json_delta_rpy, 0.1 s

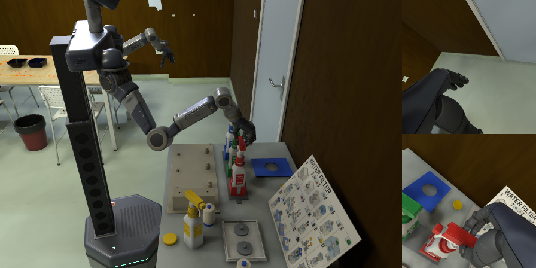R 558 -436 273, -10 2 -99, 98 -19 -10, 18, tips 15 29 124, 24 63 125, 5 63 124, -10 42 56, -22 41 51. L 412 499 313, 0 0 -100, -79 -62 0, 96, tips 15 12 123, 21 -106 124, 4 -106 125, -13 -107 122, -28 -104 102. Base. Camera 104 -1419 986, 23 82 -53, 96 -27 0

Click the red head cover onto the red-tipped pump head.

{"right": {"position": {"x": -0.2, "y": -0.1, "z": -0.5}, "rotation": {"roll": -0.1, "pitch": -0.4, "yaw": 0.2}, "grip": 0.04}}
